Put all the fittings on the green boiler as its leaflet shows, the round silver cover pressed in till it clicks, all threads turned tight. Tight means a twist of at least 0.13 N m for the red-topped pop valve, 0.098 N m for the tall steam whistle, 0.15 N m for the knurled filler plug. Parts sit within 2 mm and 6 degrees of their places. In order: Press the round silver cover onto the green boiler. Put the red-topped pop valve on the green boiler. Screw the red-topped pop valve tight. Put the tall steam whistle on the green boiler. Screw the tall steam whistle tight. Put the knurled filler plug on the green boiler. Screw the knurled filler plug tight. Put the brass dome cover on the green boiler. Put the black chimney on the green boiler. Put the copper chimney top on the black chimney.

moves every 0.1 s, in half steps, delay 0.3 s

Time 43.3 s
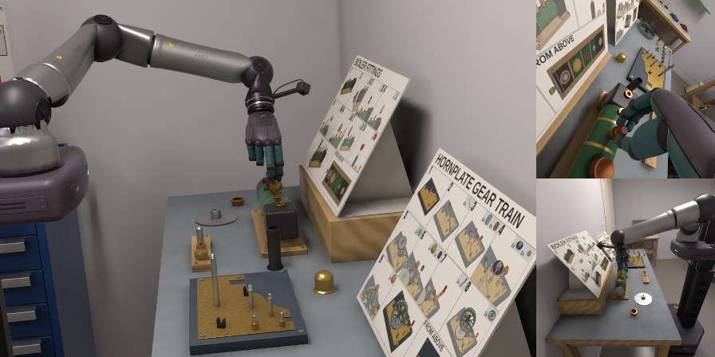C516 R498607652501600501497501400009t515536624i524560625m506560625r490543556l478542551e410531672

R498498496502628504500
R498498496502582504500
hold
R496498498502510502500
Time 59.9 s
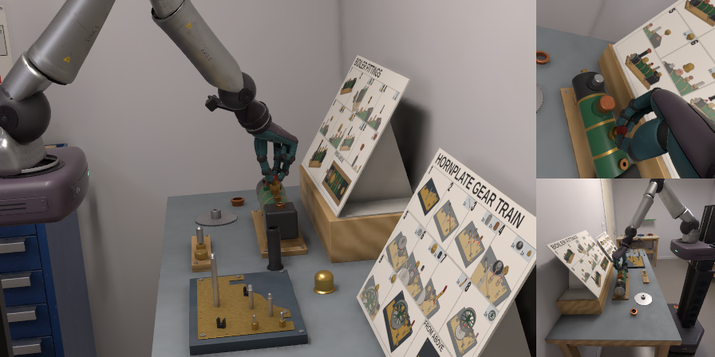C516 R497608651499600500570501571009t514535624i524560625m506559625r490542556l478542551e441488589

R496498500498560500500
R496500500498562500500
R496500500498562500500
R496500500498568498500e392564664
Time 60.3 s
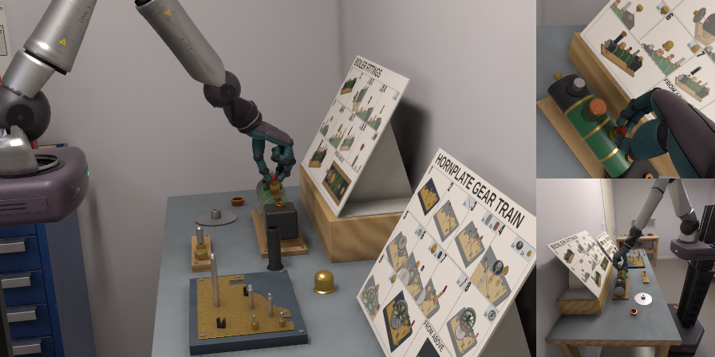C516 R497608651499600500591500542009t514535624i524560625m506559625r490542556l478542551e429483615

R498500500498578498500
R498498502498588498500
R498498502498602500500e393650650
R500498502498618500500
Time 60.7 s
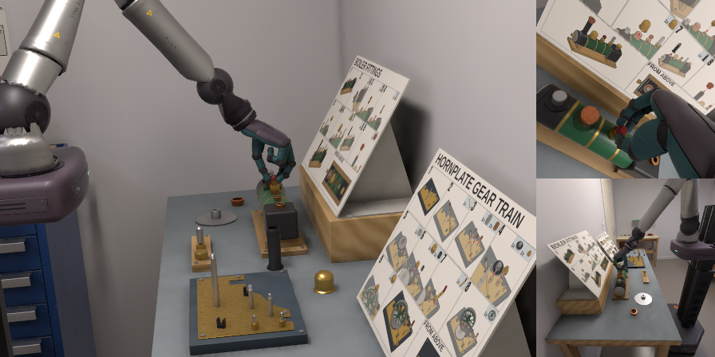C516 R497608651499600501600501505009t515535624i524560625m506559625r490542556l478542551e414488641

R500498502498630500500
R500498502496636498500
R500498502496638500500
R500498500498640500500
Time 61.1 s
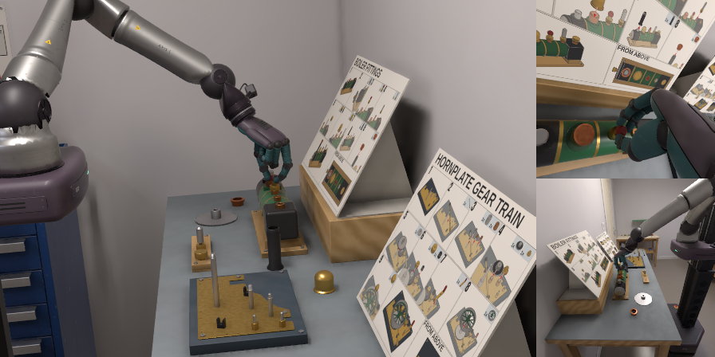C516 R497607651499600501586502449009t515535624i524560625m506559625r490542556l478542551e397510667

R500498500498640502500
R500498498500638502500
R500498498500638502500e635540455
R500498498500636502500
